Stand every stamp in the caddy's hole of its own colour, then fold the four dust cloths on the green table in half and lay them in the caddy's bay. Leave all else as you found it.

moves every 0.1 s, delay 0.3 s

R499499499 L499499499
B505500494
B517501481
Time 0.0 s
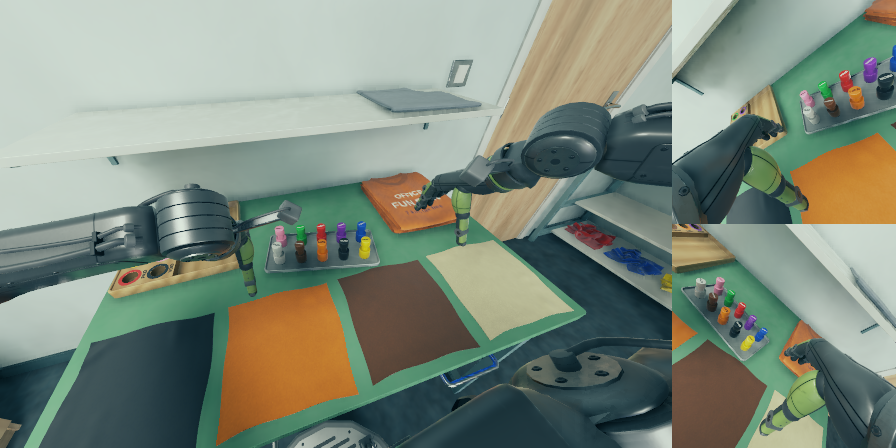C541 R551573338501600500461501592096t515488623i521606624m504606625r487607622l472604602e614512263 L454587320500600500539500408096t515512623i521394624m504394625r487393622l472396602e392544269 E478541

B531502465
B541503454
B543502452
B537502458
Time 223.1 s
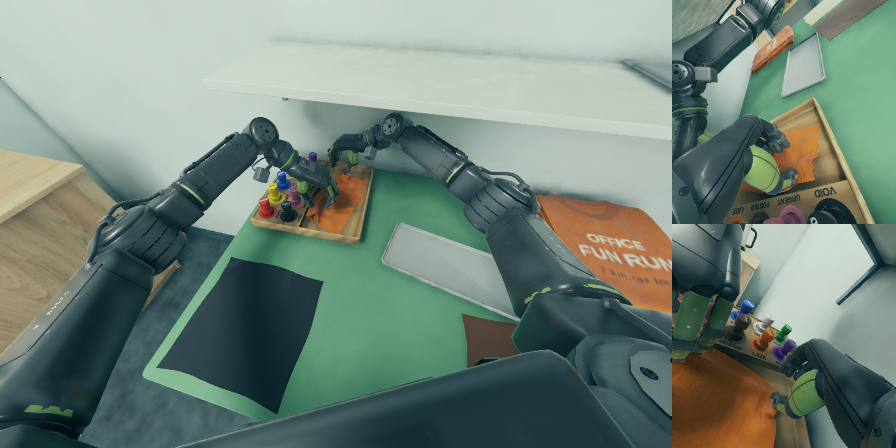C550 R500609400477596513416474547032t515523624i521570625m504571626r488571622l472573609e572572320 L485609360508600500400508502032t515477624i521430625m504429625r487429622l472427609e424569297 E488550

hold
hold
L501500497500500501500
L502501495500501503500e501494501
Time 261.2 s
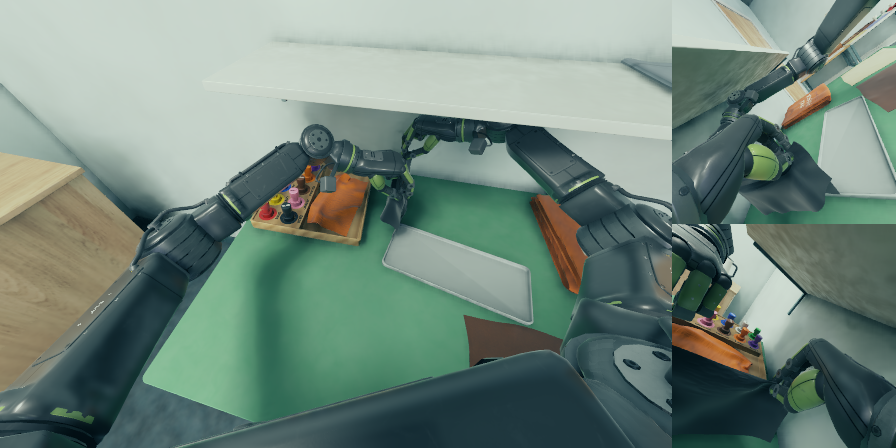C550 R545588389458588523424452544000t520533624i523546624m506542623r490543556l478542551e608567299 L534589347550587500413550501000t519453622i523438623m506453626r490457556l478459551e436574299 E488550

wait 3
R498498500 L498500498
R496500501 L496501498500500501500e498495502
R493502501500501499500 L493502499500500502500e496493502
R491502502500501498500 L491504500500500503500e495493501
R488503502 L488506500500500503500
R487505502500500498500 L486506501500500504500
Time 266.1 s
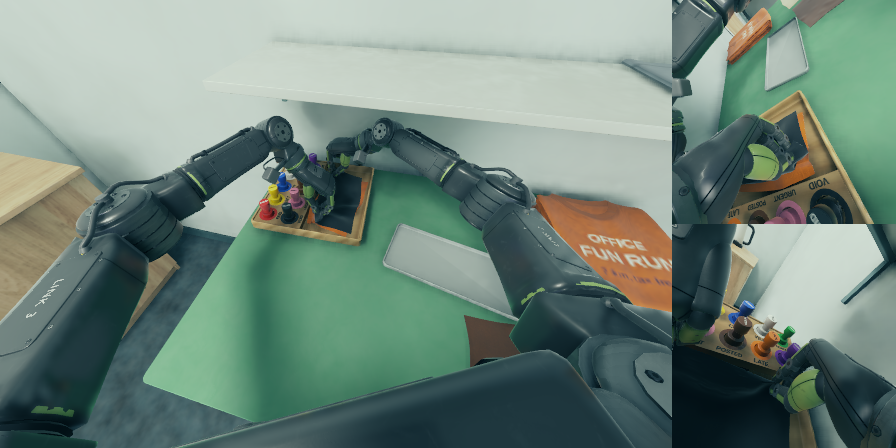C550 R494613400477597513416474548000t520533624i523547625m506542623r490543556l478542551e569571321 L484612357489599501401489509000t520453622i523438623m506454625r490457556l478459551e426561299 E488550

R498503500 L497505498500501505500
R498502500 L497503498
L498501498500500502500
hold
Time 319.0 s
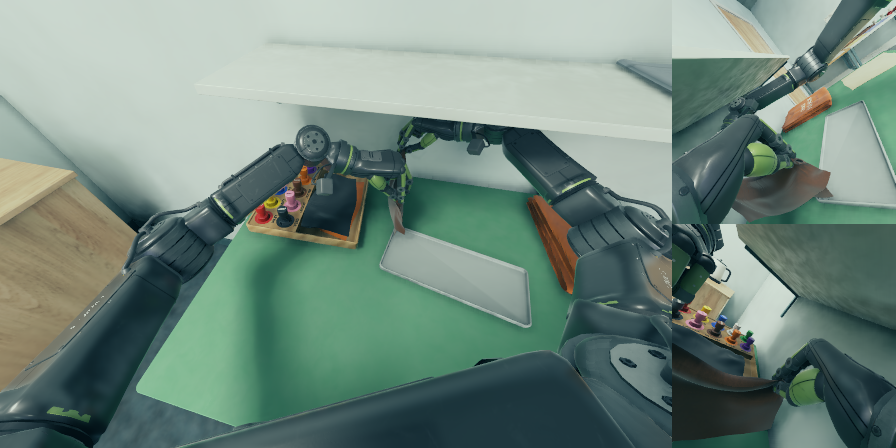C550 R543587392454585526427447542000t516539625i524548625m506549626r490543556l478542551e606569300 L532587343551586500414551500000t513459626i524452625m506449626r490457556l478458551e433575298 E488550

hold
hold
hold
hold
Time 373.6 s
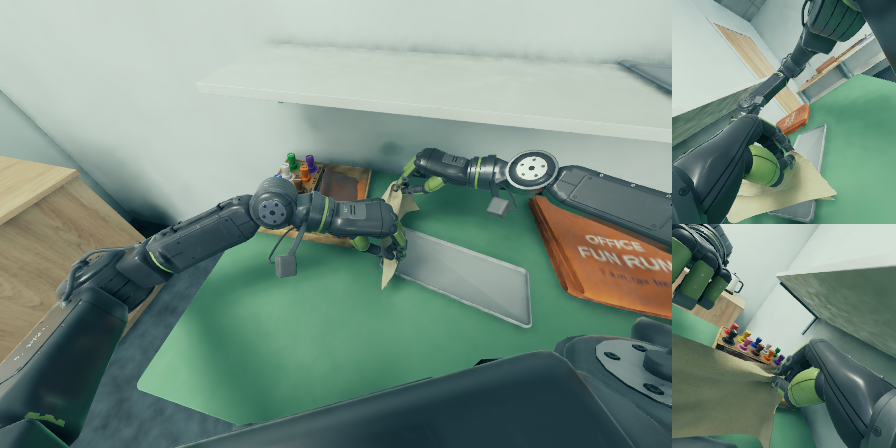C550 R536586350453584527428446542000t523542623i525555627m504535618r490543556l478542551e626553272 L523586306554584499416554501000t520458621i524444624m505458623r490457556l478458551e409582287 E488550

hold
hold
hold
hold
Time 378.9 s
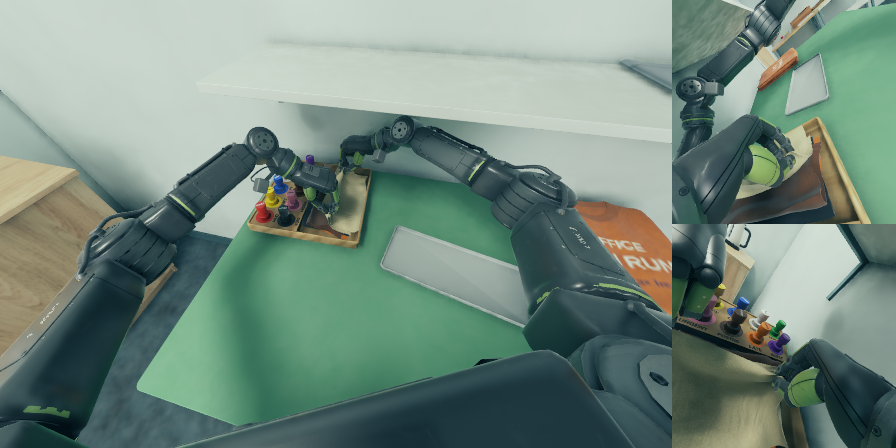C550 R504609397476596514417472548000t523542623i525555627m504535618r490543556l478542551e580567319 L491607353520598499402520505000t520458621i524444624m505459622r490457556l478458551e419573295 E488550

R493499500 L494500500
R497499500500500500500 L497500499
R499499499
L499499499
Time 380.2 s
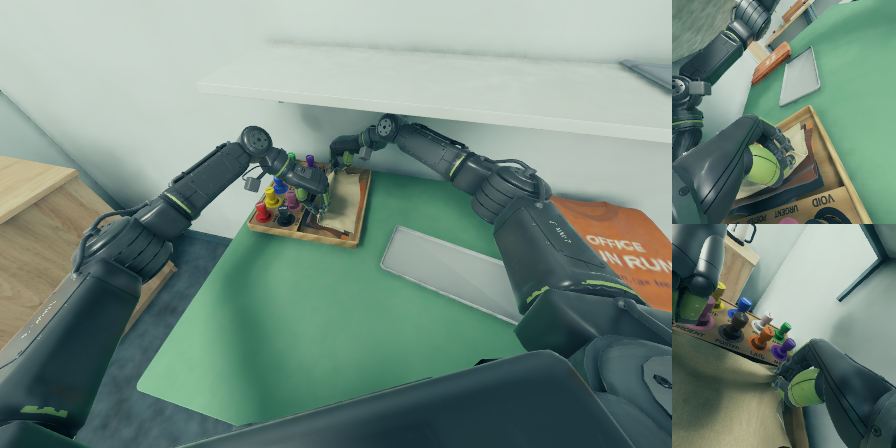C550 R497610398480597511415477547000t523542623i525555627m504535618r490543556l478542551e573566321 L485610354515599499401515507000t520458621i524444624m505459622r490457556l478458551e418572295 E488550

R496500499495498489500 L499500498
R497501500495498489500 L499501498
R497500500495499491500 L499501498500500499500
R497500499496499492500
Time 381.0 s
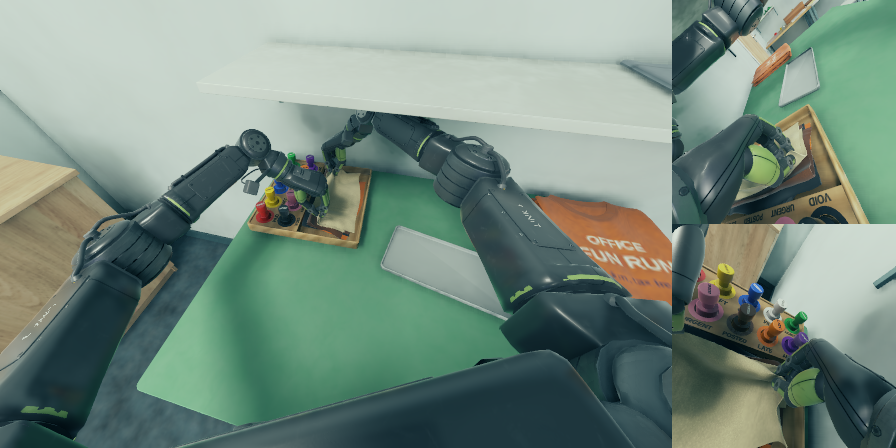C550 R497611398507600496411508544000t523542623i525555627m504535618r490543556l478542551e554559325 L485611353517598499402517507000t520458621i524444624m505459622r490457556l478458551e418573294 E488550

hold
hold
hold
R501498498501500501500 L500498499
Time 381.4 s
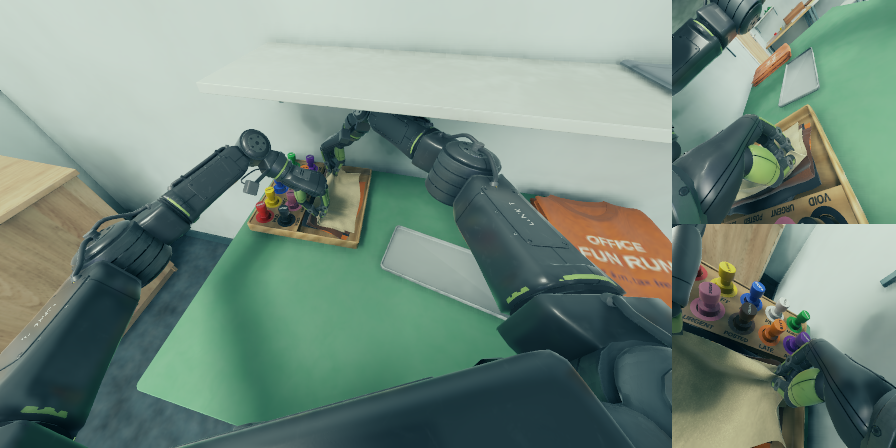C550 R496611398509599495411511544000t523542623i525555627m504535618r490543556l478542551e550557326 L485611353517599499402517507000t520458621i524444624m505459622r490457556l478458551e418573294 E488550

R501497498502500503500 L500497499500500499500
R502495498503501504500 L500495499500499498500
R502494497503501506500 L500495498500499498500
R504492497504501507500e523502497 L501493498500499498500
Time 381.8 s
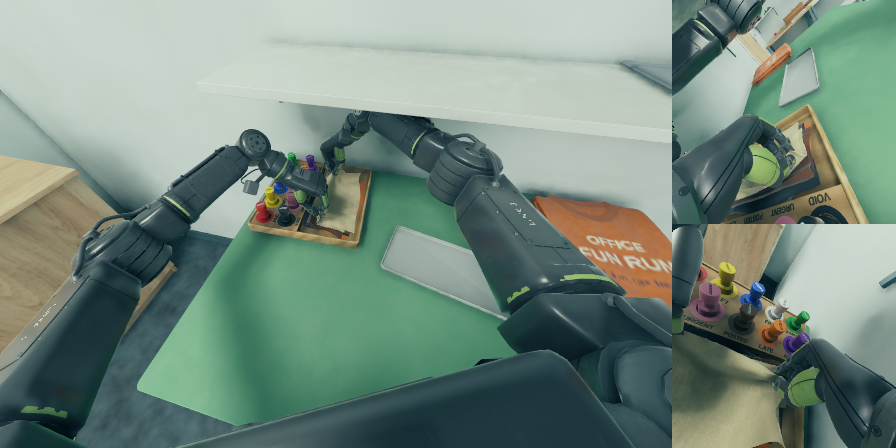C550 R497611398508600496411509544000t523542623i525555627m504535618r490543556l478542551e551558326 L485611353517598499402517507000t520458621i524444624m505459622r490457556l478458551e418573294 E488550

R505491496504501509500e525503497 L503492498500499497500
R507489496505501510500e527504496 L504490498500499496500
R508488495505501510500 L505488498499499495500
R509486496505502510500 L506486498499499494500
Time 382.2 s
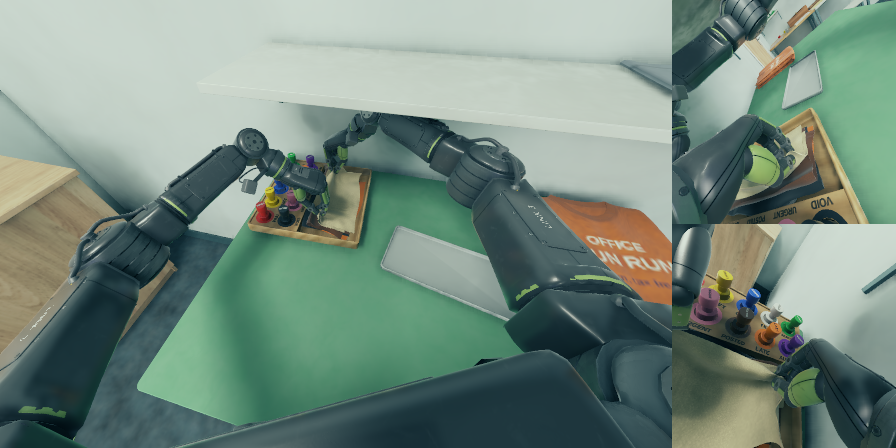C550 R498608398497600502411496545000t523542623i525555627m504535618r490543556l478542551e563559325 L486608353521598499402521506000t520458621i524444624m505459622r490457556l478458551e417573294 E488550

R510486496505502510500 L507487497500499494500
R512486495506501510500 L508486497500498494500
R514484495506501510500 L510485496500498493500
R516483494505501510500 L513484495500499492500
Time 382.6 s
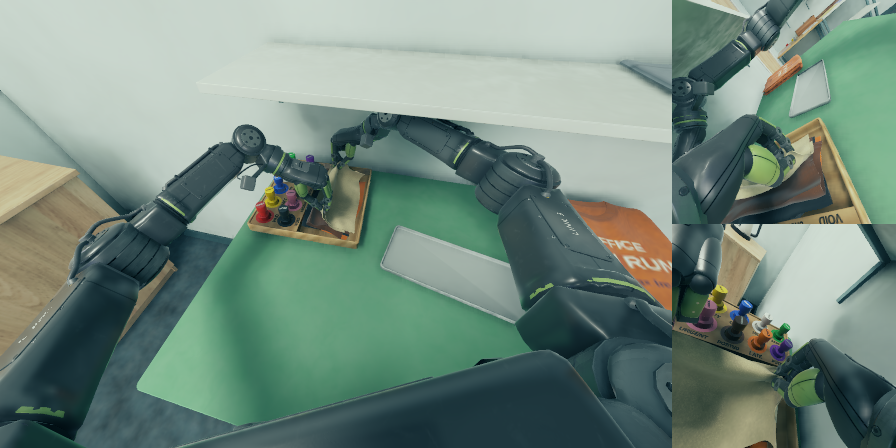C550 R500604397484598509413482547000t523542623i525555627m504535618r490543556l478542551e572561322 L489604353528596499404528504000t520458621i524444624m505459622r490457556l478458551e416574293 E488550

R518483494505501510500 L515483496500499492500
R519484494505501509500 L517483495500499492500
R520485494504501507500 L517484495500498493500
R519487494503501505500 L517487494500499494500
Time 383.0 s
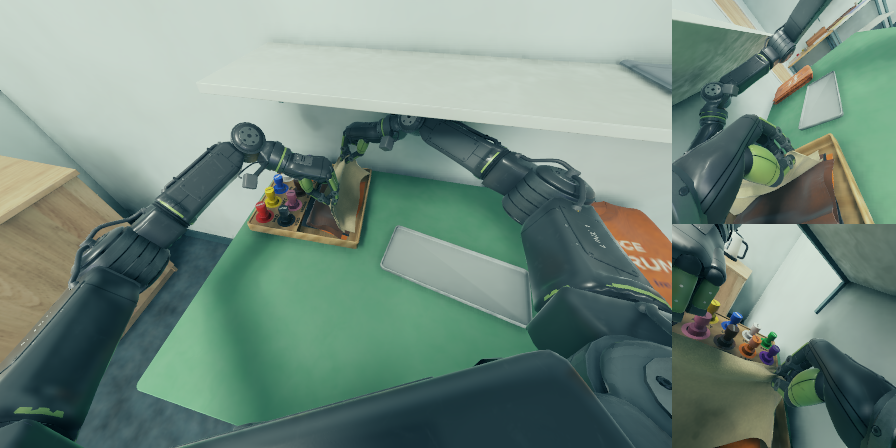C550 R507596396468593518419463546000t523542623i525555627m504535618r490543556l478542551e587564316 L495596352539592500408539502000t520458621i524444624m505459622r490457556l478458551e417576293 E488550

R519490495502500503500 L518490495500500495500e507499503
R519492495501500502500 L519491495500500496500
R520494495501500502500 L519492495500500497500
R521495494 L520493494500500497500
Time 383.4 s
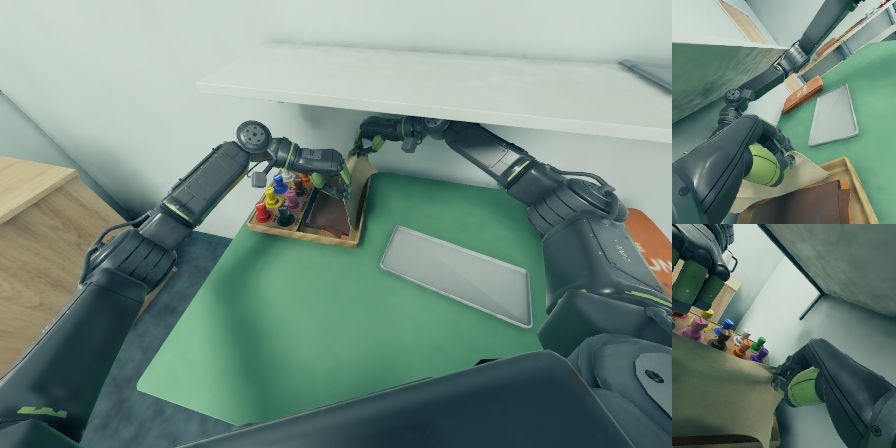C550 R516591394461589523423454545000t522543623i525555627m504535618r490543556l478542551e595566311 L503591350548588500412548501000t520458621i524444624m505459622r490457556l478458551e419577294 E488550

R521496493 L521493493500500497500
R521498494500500501500e512498490 L521494494500500497500i496516493
R521500494 L520496494500500498500
R521502494 L521497494
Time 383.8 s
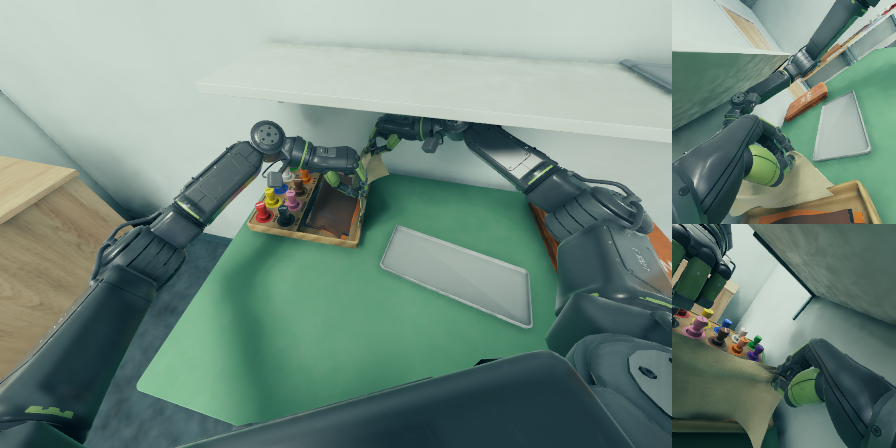C550 R525589392459588524424452544000t522543623i525555627m504535618r490543556l478542551e601566306 L513588349551586500414551501000t520458621i524444624m505459622r490457556l478458551e423577295 E488550

R520503494500500499500 L521498494
R520505494499500497500 L521498494
R520505495498500496500 L520499494
R518505495497500495500 L519499494
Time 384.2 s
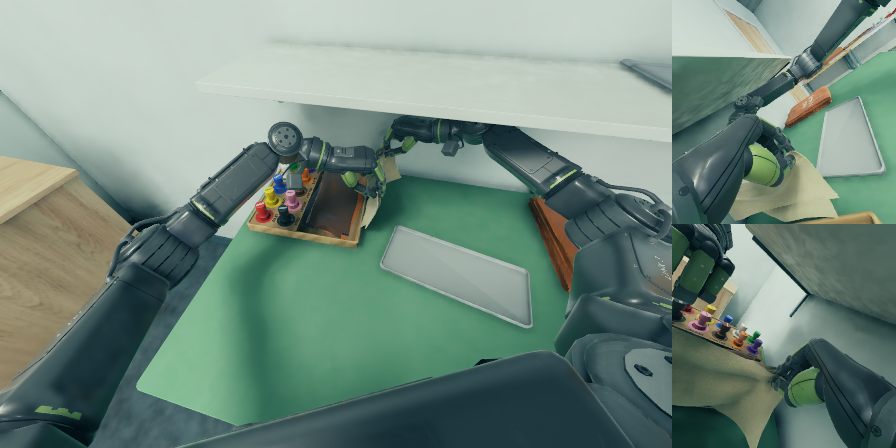C550 R533590390458588524424452544000t522543623i525555627m504535618r490543556l478542551e605566303 L521587347553585500415553501000t520458621i525444624m505459622r490457556l478458551e427577296 E488550

R516505495497500495500 L516500496
R512505495497500495500 L513500496500500501500e508493503
R510504496498500496500 L511500496e505489504
R507502497499500497500 L508499497e504492503
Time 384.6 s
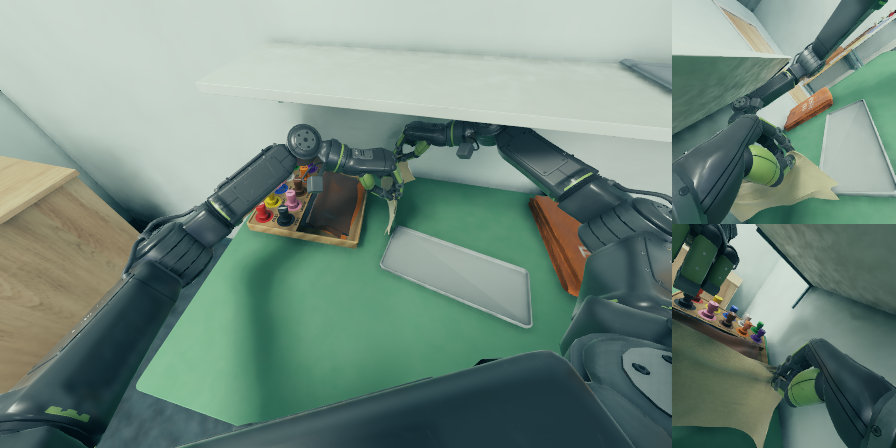C550 R542593389463591521422458546000t522543623i525555627m504535618r490543556l478542551e607565300 L530587345553585500415553501000t520458621i525444624m505459622r490457556l478458551e432577297 E488550

R505502498499500498500 L505500497e503495502
R502500498499500498500 L502499498e502497501
Le502498501
R499499499500500500500
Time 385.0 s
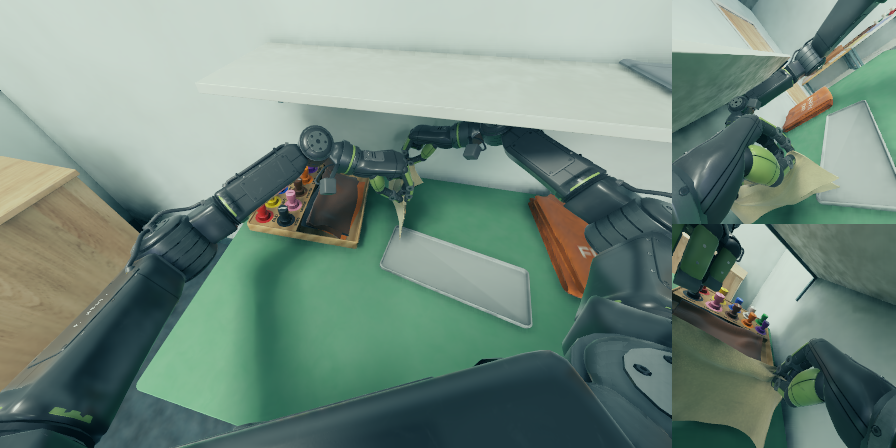C550 R547595387468593519420463547000t522543623i525555627m504535618r490543556l478542551e609564299 L534587344552586500415552500000t520458621i525444624m505459622r490457556l478458551e434574298 E488550

hold
hold
hold
hold
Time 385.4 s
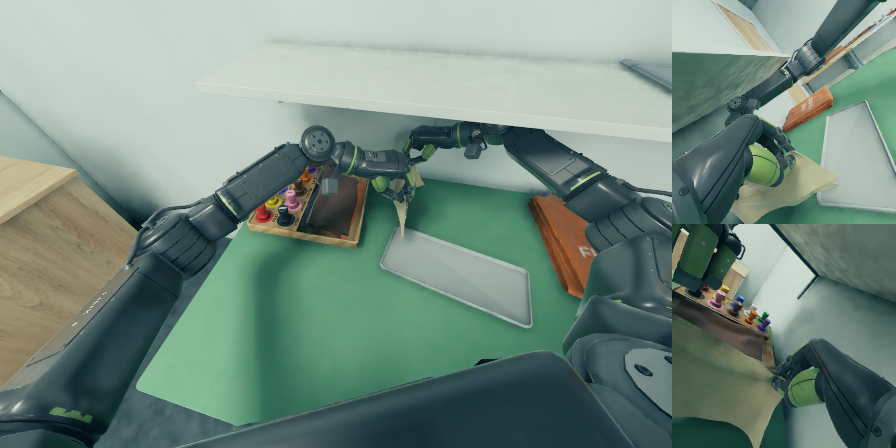C550 R547596387469593518419464547000t522543623i525555627m504535618r490543556l478542551e609564299 L535587344552585500415552500000t520458621i525444624m505459622r490457556l478458551e434573299 E488550

R498498499
L498499498
hold
hold
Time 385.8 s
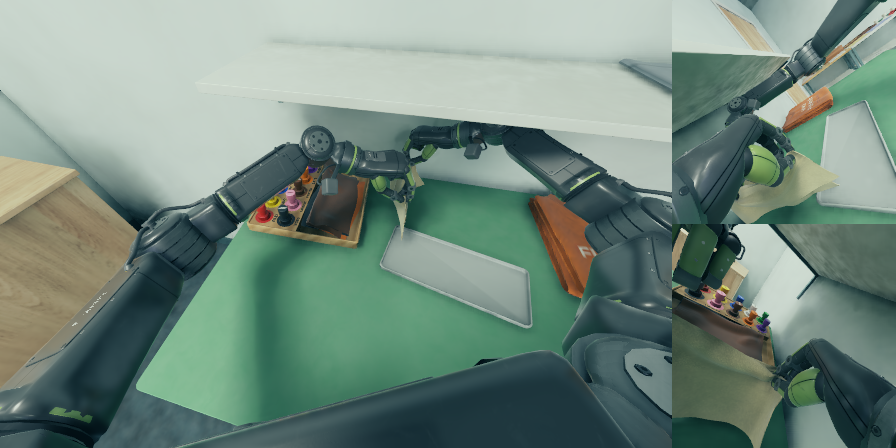C550 R547596387469593518419464547000t522543623i525555627m504535618r490543556l478542551e609564299 L535587344552585500415552500000t520458621i525444624m505459622r490457556l478458551e434573299 E488550

hold
hold
hold
hold
R497499499500500499500 L497499499500500501500
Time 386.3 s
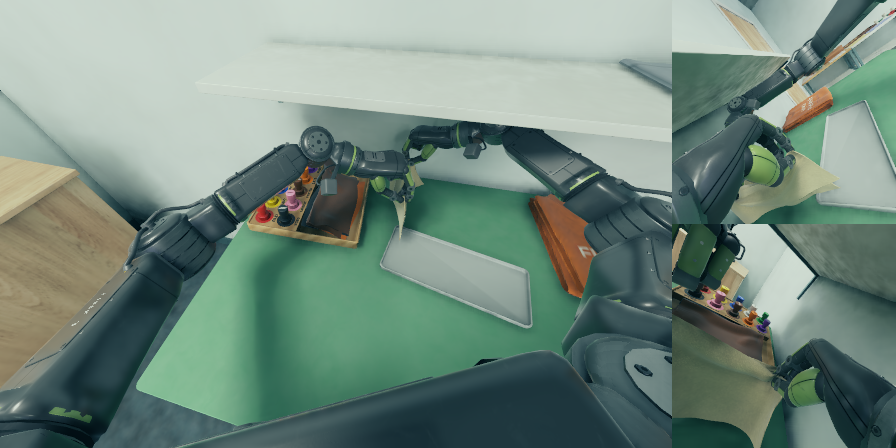C550 R547596388469593518419464547000t522543623i525555627m504535618r490543556l478542551e609564299 L534588344552585500415552500000t520458621i525444624m505459622r490457556l478458551e434573298 E488550

R494501499499500498500 L494500500
R490503500499500498500 L491501501500500501500e495494501
R488504501499500497500 L489502501500500501500e493493501
R485505501498500496500 L487503502501500502500
R483507502497500495500 L485504502501500503500
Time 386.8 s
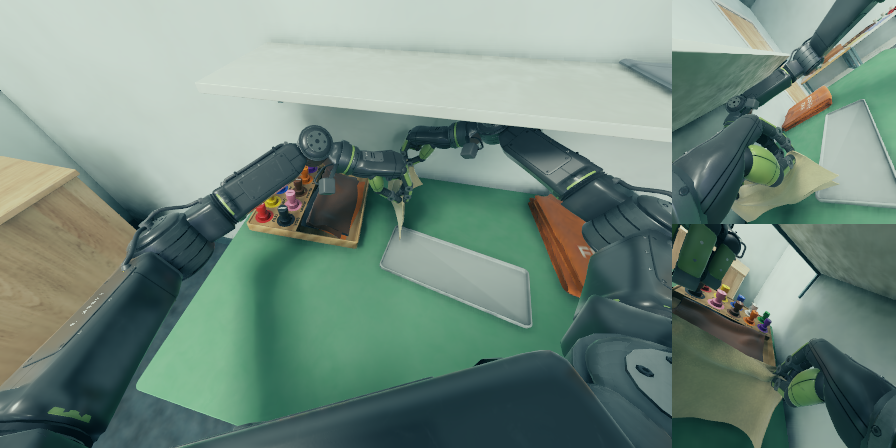C550 R545597388471594517419466547000t522543623i525555627m504535618r490543556l478542551e607564300 L533588344551586499414551500000t520458621i525444624m505459622r490457556l478458551e433572299 E488550

R482507502497500495500 L483505502500500503500
R481508502497500495500 L482506502500500503500
R480507503498500496500 L482507502500500504500
R480506503498500496500 L482507502500500504500
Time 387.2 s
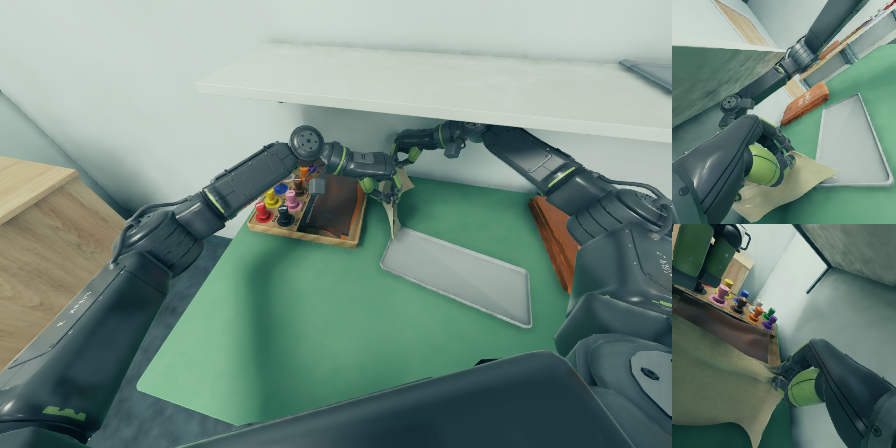C550 R538600389477597513416474548000t522543623i525555627m504535618r490543556l478542551e603564305 L526591346548588500412548501000t520458621i525444624m505459622r490457556l478458551e429571298 E488550

R481505503498500496500 L482508503500501504500
R482505504498500496500e485496511 L483508502500501505500
R482505504499499497500 L483508502500501505500
R482503504499499497500 L483508503500501505500
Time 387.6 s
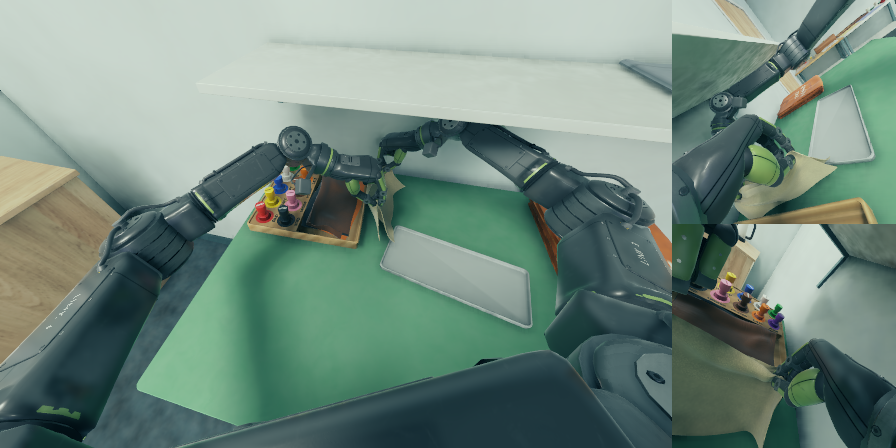C550 R530604390483598509415481549000t522543623i525555627m504535618r490543556l478542551e597564310 L519594347542591500409542501000t520458621i525444624m505459622r490457556l478458551e425571297 E488550

R482504503498499497500 L483509503500501505500
R481503504499499497500 L483508502501500505500e494495500
R481502504499499497500 L482508502501500505500
R481502503499500497500 L482508503500501504500
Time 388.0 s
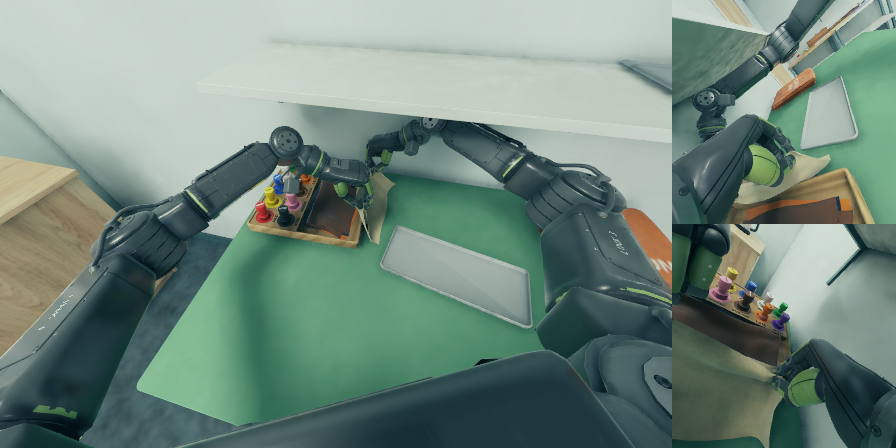C550 R523606392488599506414486548000t522543622i525555627m504535618r490543556l478542551e590563315 L511599349536593499407536502000t520458621i525444624m505459622r490457556l478458551e423571297 E488550

R482502503499500498500 L482508503500501504500
R482502503499500498500 L482508502500501504500
R481501503499499498500 L482507502500500504500
R480501503500499498500 L482507503500500504500
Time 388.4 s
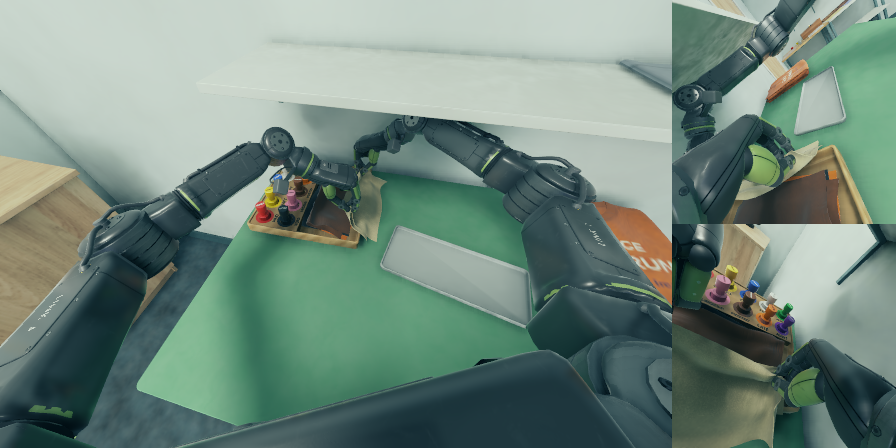C550 R515608394492600504413491548000t522543622i525555627m504535618r490543556l478542551e582563319 L504603350529596499404529503000t520458621i525444624m505459622r490457556l478458551e421570296 E488550

R481501503500499498500 L482506503501501504500
R481501503499500498500 L482506502501502504500
R482500503499500498500 L483505502500502504500
R483500503499499498500 L484505502500501503500
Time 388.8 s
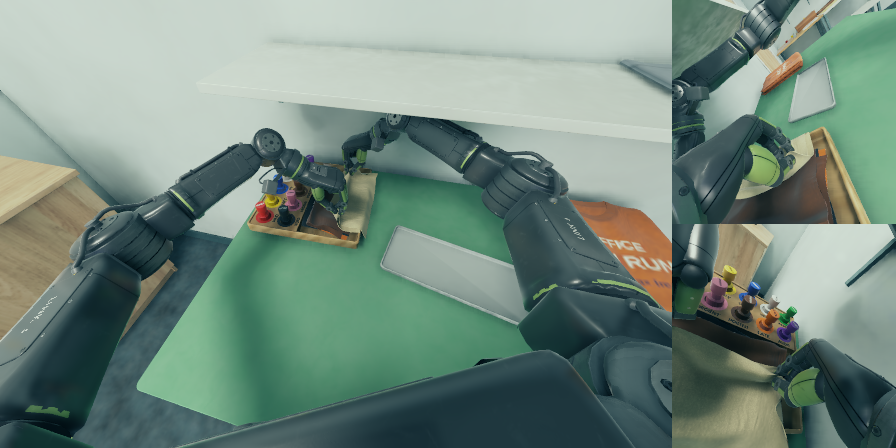C550 R507609396495600503412494547000t522543622i525555627m504535618r490543556l478542551e574562322 L496607352524597499403524504000t520458621i525444624m505459622r490457556l478458551e419570295 E488550

R486500502500499498500 L487504502500501503500
R488499501 L489503501500501502500
R492499501500500499500 L492501500501501502500
R494499500 L494501500
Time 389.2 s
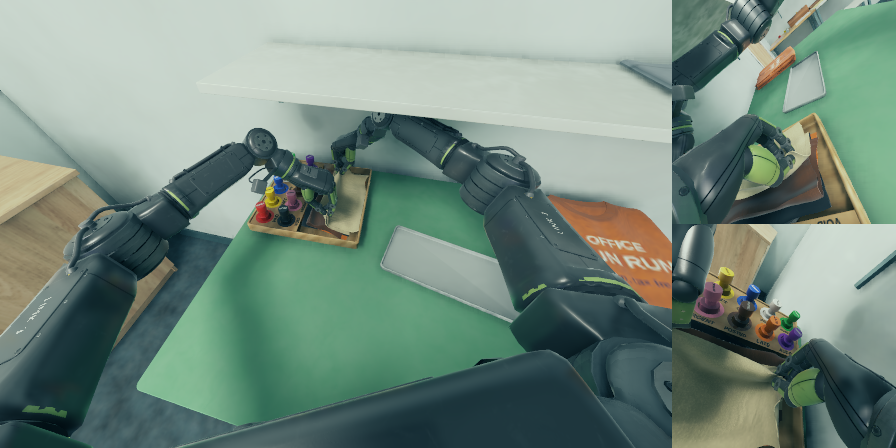C550 R501610397498600501411497546000t522543622i525555627m504535618r490543556l478542551e565562324 L489609353519598499402519506000t520458621i525445624m505459622r490457556l478458551e418569295 E488550

R496499499
L499499499
hold
hold
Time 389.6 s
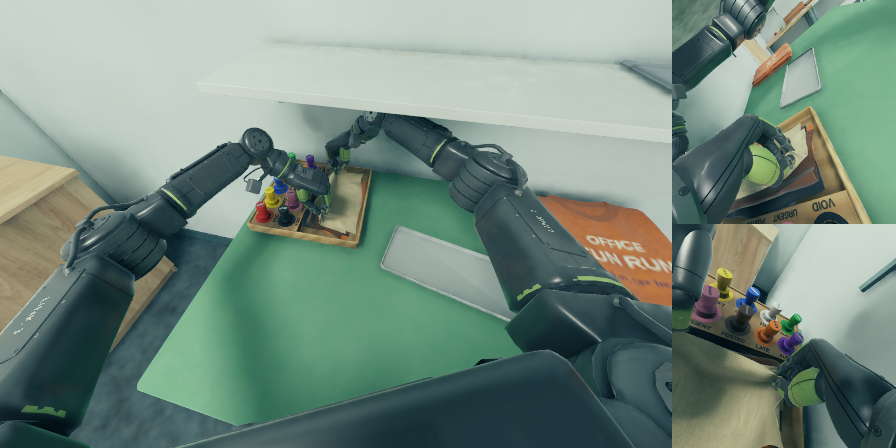C550 R498610398498600501411498546000t522543622i525555627m504535618r490543556l478542551e562561324 L486610354517599499402517507000t520458621i525445624m505459622r490457556l478458551e417569295 E488550

hold
hold
hold
R501499498
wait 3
R500498498
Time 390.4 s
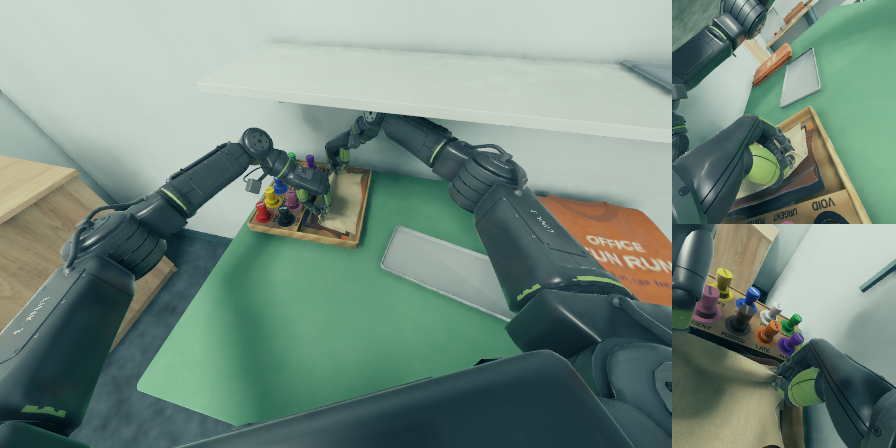C550 R498610398498600501411498546000t522543622i525555627m504535618r490543556l478542551e562562324 L486610354517599499402517507000t520458621i525445624m505459622r490457556l478458551e417569295 E488550

R502498498499501499500 L499499499500501500500
R504498498
R505499497499502499500 L500499499500501500500
R507499496499503498500 L499499498500502500500
R508499496499503498500e506496499 L499499498500503500500
R508498496499502498500e505494500
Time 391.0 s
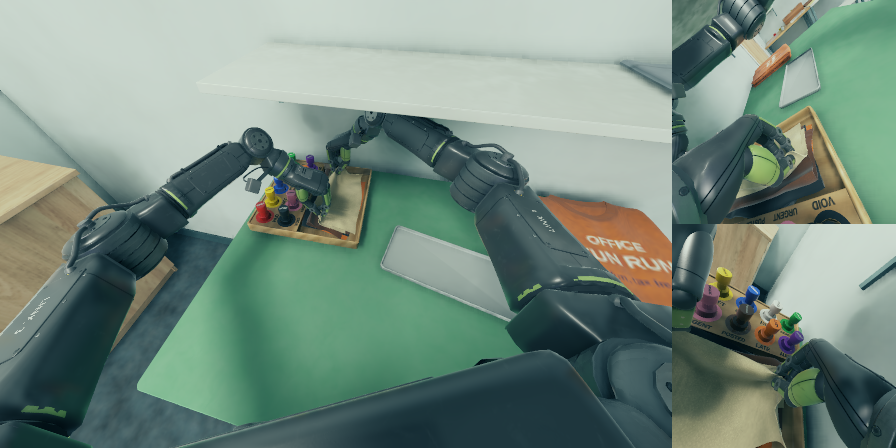C550 R499610397499600500412499547000t522543622i525555627m504535618r490543556l478542551e563561324 L486610354517599499402517508000t520458621i525445624m505459622r490457556l478458551e418569295 E488550

R508498496499502498500 L499499499500502500500e504497502
R507498496499503498500 L499499499500502500500e504496502
R505498496 L499499499500502500500
R504499497499502499500
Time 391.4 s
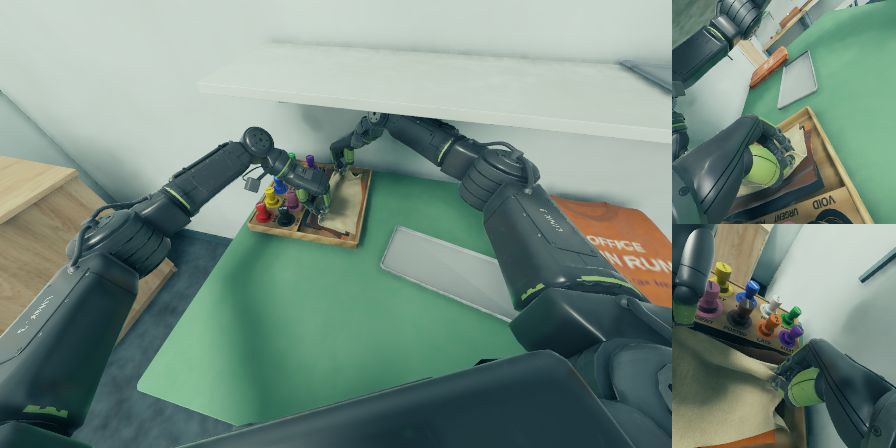C550 R503610396502600499414503550000t522543622i525555627m504535618r490543556l478542551e567559324 L486610354517599498402517511000t520458621i525445624m505459622r490457556l478458551e419568296 E488550

R503499498
hold
hold
R499499498
